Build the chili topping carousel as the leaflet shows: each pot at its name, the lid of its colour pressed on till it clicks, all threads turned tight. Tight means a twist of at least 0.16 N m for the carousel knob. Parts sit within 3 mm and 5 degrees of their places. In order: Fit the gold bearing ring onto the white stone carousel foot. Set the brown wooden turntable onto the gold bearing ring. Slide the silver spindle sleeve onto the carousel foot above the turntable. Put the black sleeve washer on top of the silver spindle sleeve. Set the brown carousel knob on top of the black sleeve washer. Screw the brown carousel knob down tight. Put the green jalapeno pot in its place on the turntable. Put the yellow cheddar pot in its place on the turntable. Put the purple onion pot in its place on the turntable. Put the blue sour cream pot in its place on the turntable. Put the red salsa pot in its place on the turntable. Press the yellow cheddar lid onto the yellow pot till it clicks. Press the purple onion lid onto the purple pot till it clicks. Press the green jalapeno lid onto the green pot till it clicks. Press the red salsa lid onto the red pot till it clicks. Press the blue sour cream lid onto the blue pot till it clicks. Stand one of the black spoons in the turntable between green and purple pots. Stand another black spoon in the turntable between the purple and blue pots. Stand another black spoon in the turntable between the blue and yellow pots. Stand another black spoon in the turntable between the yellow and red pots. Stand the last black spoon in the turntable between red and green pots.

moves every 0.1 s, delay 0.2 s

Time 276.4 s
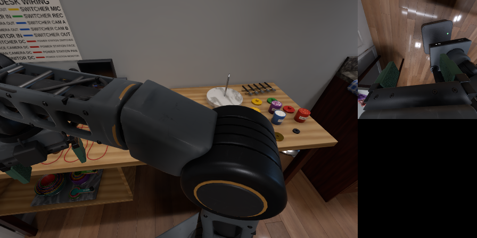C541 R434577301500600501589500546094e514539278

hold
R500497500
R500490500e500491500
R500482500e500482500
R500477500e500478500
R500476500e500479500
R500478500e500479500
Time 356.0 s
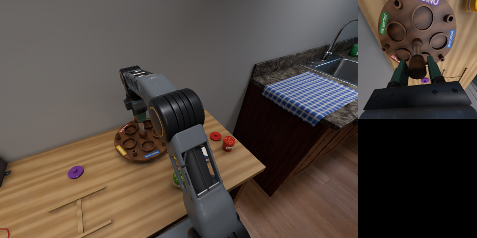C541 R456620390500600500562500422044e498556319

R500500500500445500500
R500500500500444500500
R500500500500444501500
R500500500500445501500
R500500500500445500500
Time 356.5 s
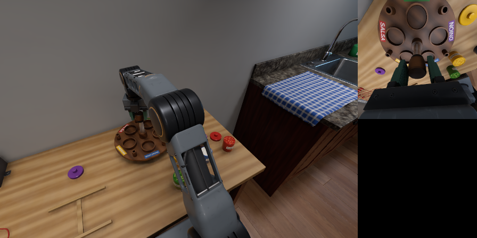C541 R456620390500600500599500513044e498556319

R500500500500444500500
R500500500500444500500
R500500500501445500500
R500500500501444500500
R500499500500444500500
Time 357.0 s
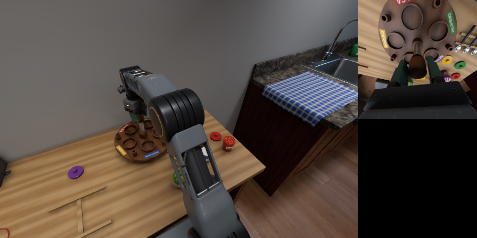C541 R456620390500600500539500592044e498556319

R500499500500445500500
R500500500500445500500
R500500500500444500500
R500500500500444501500
R500500500500445501500
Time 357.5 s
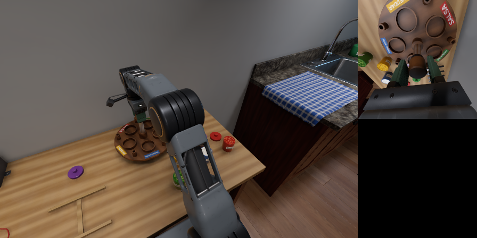C541 R456620390500600500440500580044e498556319

R501500500500445500500
R500500500500444500500
R500500500500457500482
R500500500500479500500
hold
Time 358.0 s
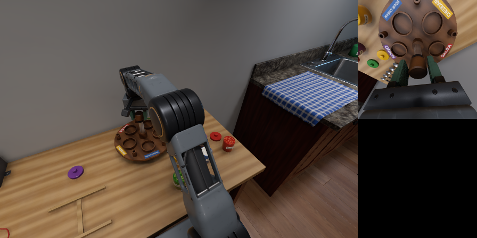C541 R456620390500600500401500488044e498556319

hold
hold
hold
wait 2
R501500501500523500500
R501500501500546500500
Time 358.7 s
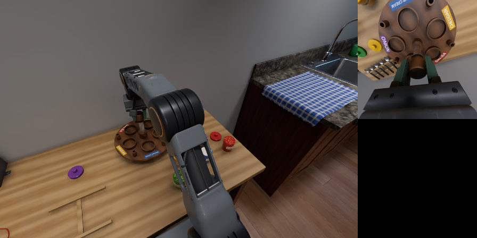C541 R456620390500600500405500470035e498556319

R501500501500555500500
R501500501500556500500
R501500500500556499500
R501500500500556499500
R501500500500557500500
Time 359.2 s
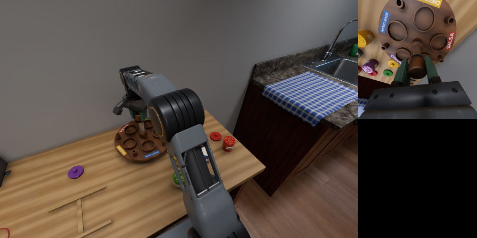C541 R456620390500600500410500543035e498556319

R501500500499556499500
R501500500499556499500
R501500500500556500500
R501500500499556500500
R501500500499555500500
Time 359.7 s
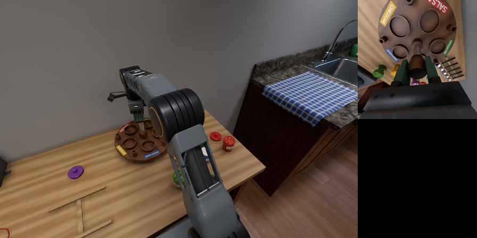C541 R455620390500600500492500600035e498556319

R501500500499556500500
R501500500499556500500
R501500500499556500500
R501500499499556500500
R501500499499556500500
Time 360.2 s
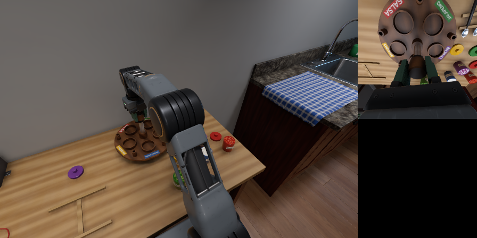C541 R456620391500600501582500557035e498556319

R501500499499556500500
R501500499499556500500
R501500499499555500500
R501500500499556500500
R501500500500556500500
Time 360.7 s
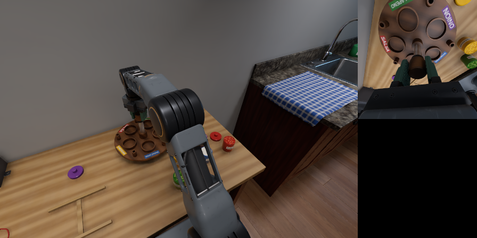C541 R456620390500600501591500458035e498556319

R500500500500555500500
R500500500499556500500
R500500500500556500500
R500500500500556500500
R500500500500555500500
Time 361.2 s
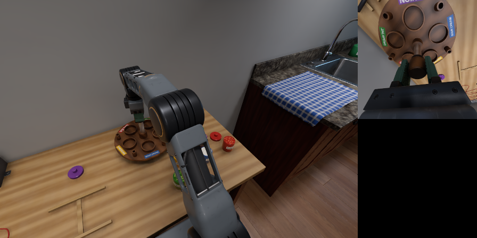C541 R456620390500600500510500401035e498556319

R500500500500552500500
R500500500500533500500
hold
hold
hold
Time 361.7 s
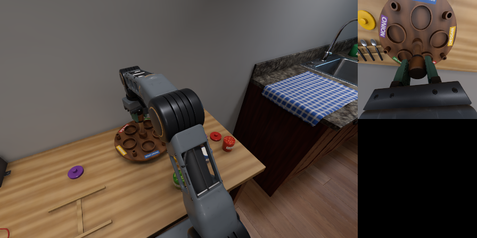C541 R456620390500600500428500430035e498556319

R500500500500500500510
R500500500500500500509
hold
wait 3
R501500500500488500500
R501500500500466500500
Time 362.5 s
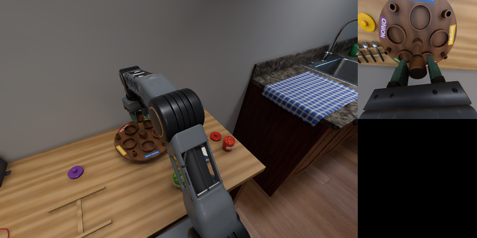C541 R456620390500600500427500431044e498556319

R500500500500450500500
R500500500500445500500
R500500500500444500500
R500500500500444500500
R500500500500444500500
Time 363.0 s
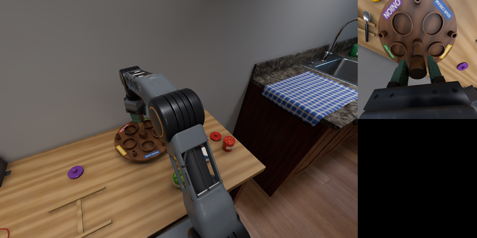C541 R456620390500600500483500402044e498556319

R500500500500444500500
R500500500500445500500
R500500500500445500500
R500500500500445500500
R500500500500444500500
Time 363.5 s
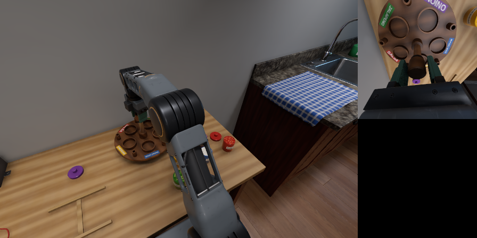C541 R456620390500600501577500436044e498556319

R500500500500444500500
R500500500500445500500
R500500500500445500500
R500500500500444500500
R500500500500444500500
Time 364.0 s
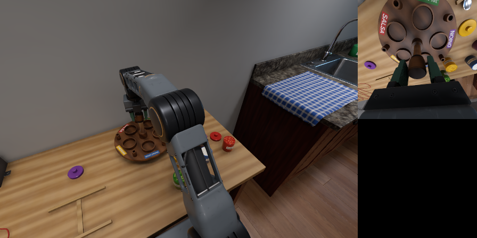C541 R456620390500600501594500533044e498556318

R500500500500444500500
R500500500500445500500
R500500500500445500500
R500500500500444500500
R500499500500444500500
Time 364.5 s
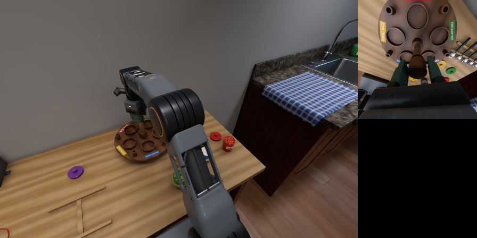C541 R456620390500600500519500598044e498556319

R500499501500444500500
R500500501500444500500
R500501500500444501500
R500500500500445501500
R501500500501445500500
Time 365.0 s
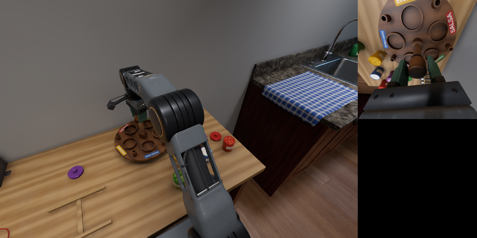C541 R456620390500600500424500565044e498557319

R501500500501444500500
R500500500500457500482
R500499500500479500500
R500500500
hold
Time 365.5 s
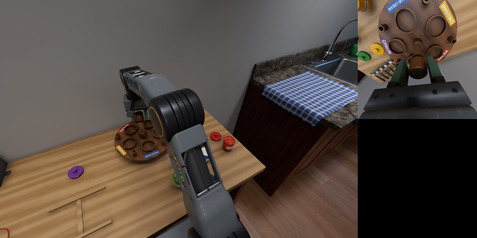C541 R456620390500600500403500475044e498556319

hold
hold
hold
hold
R501500500499523500500
R501500500499546500500
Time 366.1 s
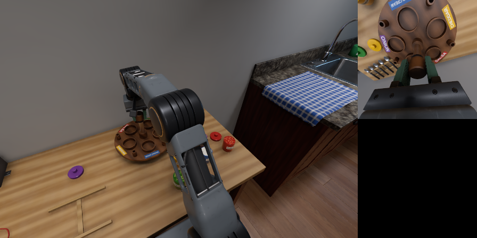C541 R456620390500600500405500470035e498556319

R501500500500555500500
R501500500500556500500
R501500500500556500500
R501500500500556500500
R501500500499556500500
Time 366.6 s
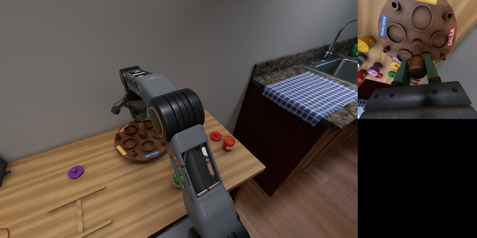C541 R456620390500600500415500552035e498556319

R501500500499556500500
R501500500500556500500
R501500500499557500500
R501500500499557500500
R501500500499556500500
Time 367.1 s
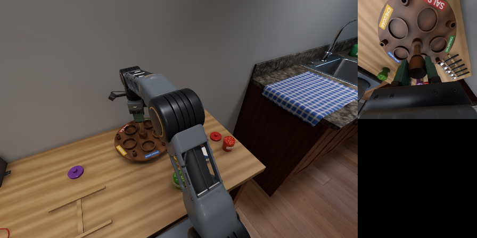C541 R456620390500600501502500600035e498556319

R501500500499555500500
R501500500499556500500
R501500500499556500500
R501500500499556500500
R501500500499556500500
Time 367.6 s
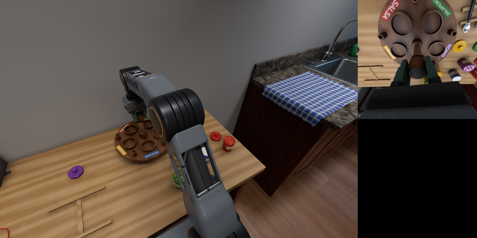C541 R456620390500600501587500549035e498556319

R501500500499557500500
R501500500499556500500
R501500500499556500500
R501500500500556500500
R501500500500556500500
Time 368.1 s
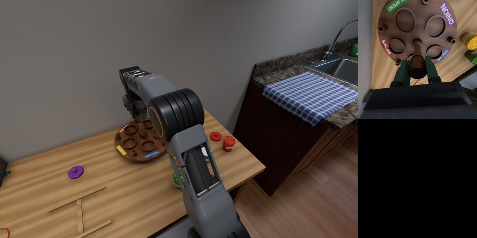C541 R456620390500600500586500450035e498556319

R501500500500556500500
R501500500500556500500
R501500500499556500500
R501500500499556500500
R501500500500557500500
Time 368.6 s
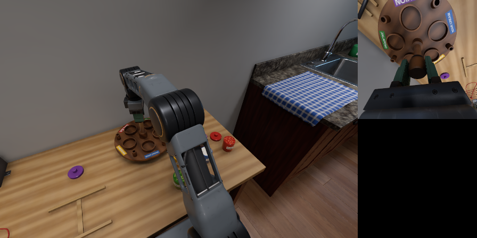C541 R456620390500600500500500400035e498556319

R501500500500553500500
R501500500499533500500
R501500500499512500500
hold
hold
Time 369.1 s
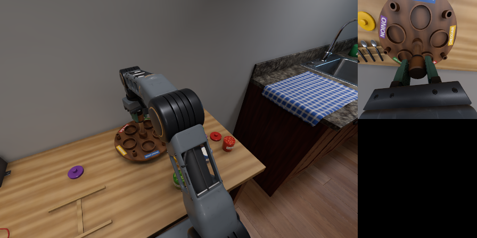C541 R456620390500600500428500431035e498556319

R501500500500500500510
R501500500500500500509
hold
hold
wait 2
R500500500499496500500
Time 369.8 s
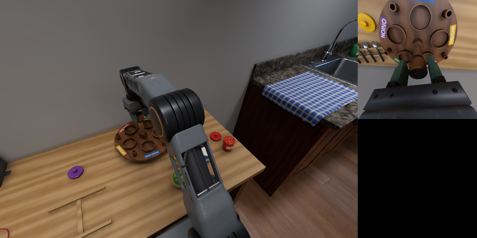C541 R456620390500600500427500432045e498556319

R500500500500477500500
R500500500500456500500
R499500500500446500500
R500500500500444500500
R500500500500445501500
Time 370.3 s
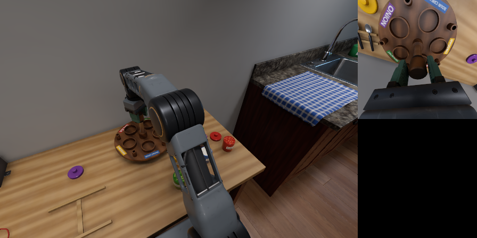C541 R456620390500600500463500407044e498556319

R500500500500445501500
R500500500500444500500
R500500500500444500500
R500500500500444500500
R500500500500445500500
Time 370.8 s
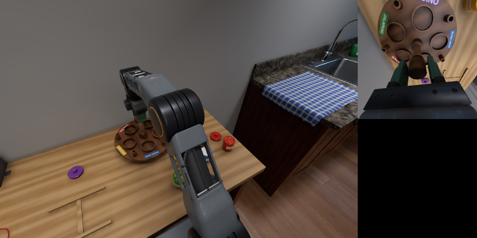C541 R456620390500600500562500421044e498556319

R500500500500445500500
R500500500500444500500
R500500500500444501500
R500500500500444501500
R500499500500444500500
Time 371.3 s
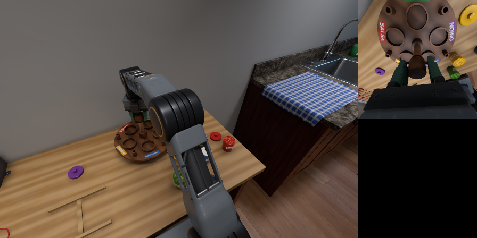C541 R456620390500600500599500513044e498556319

R500500500500445500500
R500500500500445500500
R501500500500445500500
R500500500501444500500
R500500500500444501500
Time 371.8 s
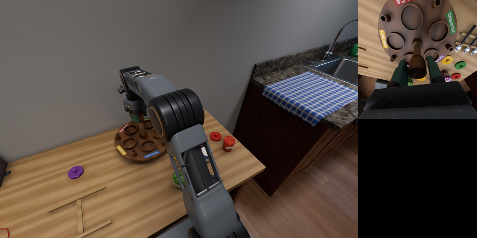C541 R456620390500600500539500592044e498556319

R500500500500444500500
R500500500500445500500
R500500500500445500500
R500500500500445501500
R500500500500445501500
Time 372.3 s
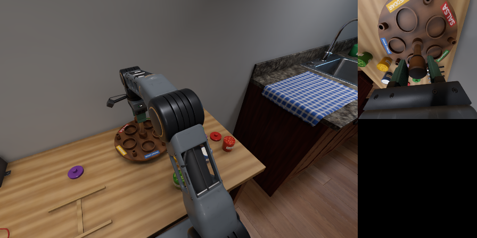C541 R456620390500600500440500580044e498556319

R500500500501444500500
R500500500501444500500
R500500500500448500482
R500499500500468500500
R500500500500488500500
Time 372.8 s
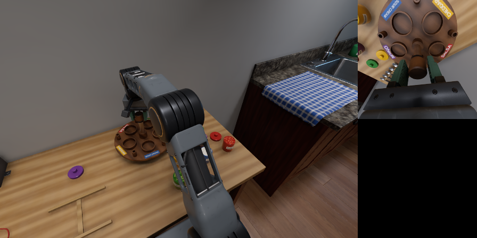C541 R456620390500600500401500489044e498556319

R500500500
hold
hold
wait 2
R501500500500522500500
R501500500500544500500
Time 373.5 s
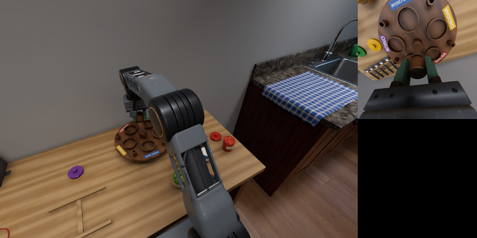C541 R456620390500600500405500470035e498556319

R501500500500552500500
R501500500500553500500
R501500500500552500500
R501500500500552500500
R501500500500552500500
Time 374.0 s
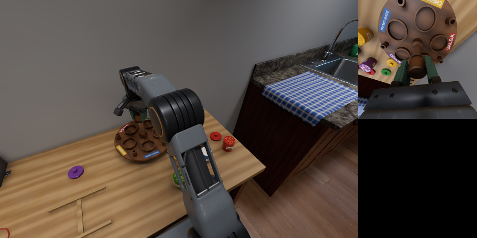C541 R456620390500600500408500539035e498556319

R501500500499553500500
R501500500499553500500
R501500500500552500500
R501500500500552500500
R501500500499553500500
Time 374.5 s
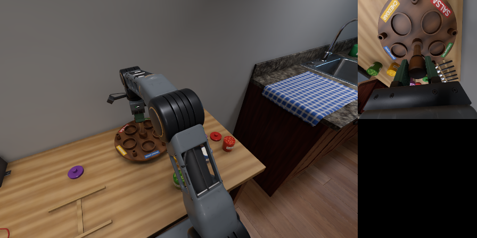C541 R456620390500600500481500598035e498556319

R500500500500554500500
R500500500500550500500
R500500500499532500500
hold
hold
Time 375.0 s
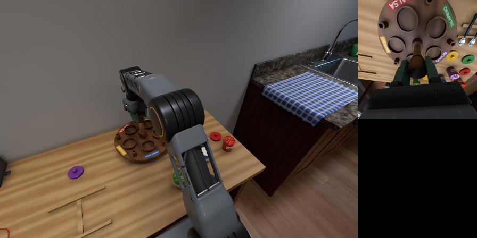C541 R456620390500600501568500573036e498556318

hold
R500500501500501500513
hold
hold
hold
hold
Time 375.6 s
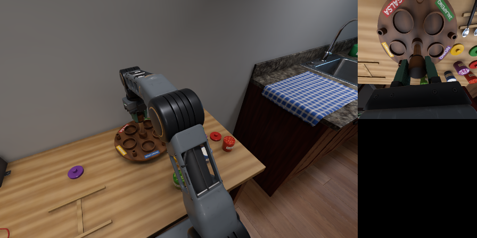C541 R456620390500600500575500566039e498556319

hold
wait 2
R500489500
R501478499
R506476493500501500500
R513482485499503499526
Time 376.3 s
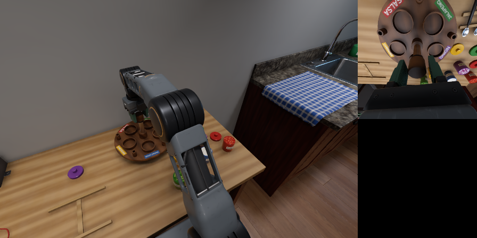C541 R456619390500600500576500565048e498556319

R523495472498505498500
R532508461497507498500
R538519455496508498500
R539525454495509497500
R538527455495510496500
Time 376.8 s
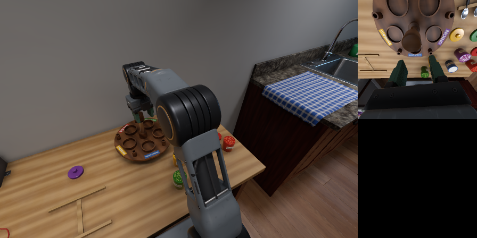C541 R465613379502600498580500560056e505548308

R539528455495510497500
R539528455495509497500
R538528455495509497500
R536527457495509498500
R534525461495509498500
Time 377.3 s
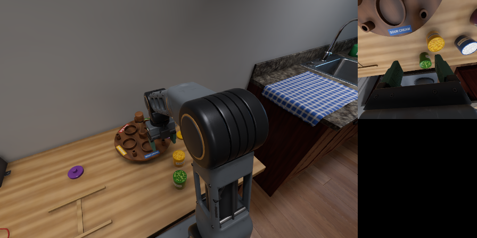C541 R486628355506599489589500545074e515541292

R526520470496507498500
R517513479497504499500
R508506490
hold
R500500500500500499500
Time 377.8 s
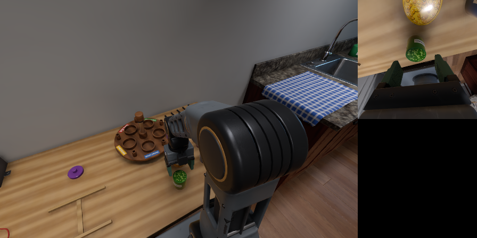C541 R502640336506598481595500532074e520539284

hold
hold
R498507499
R496515498
R497520498
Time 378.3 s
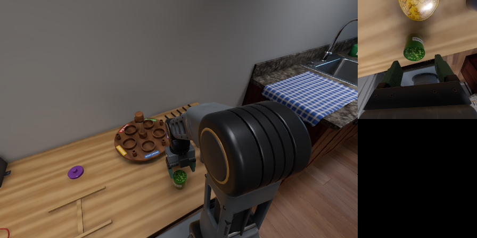C541 R502640336507598481595500532074e520539283

R498520499
R499519499
R500516500
R500509500
hold
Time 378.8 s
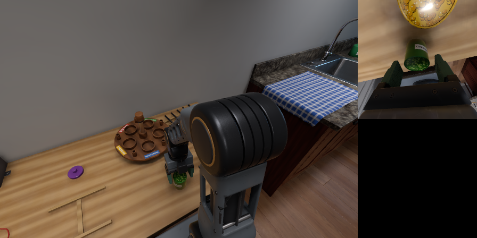C541 R501650335507598480595500532074e517540290

R500500500
R500500500500500500471
hold
hold
hold
hold
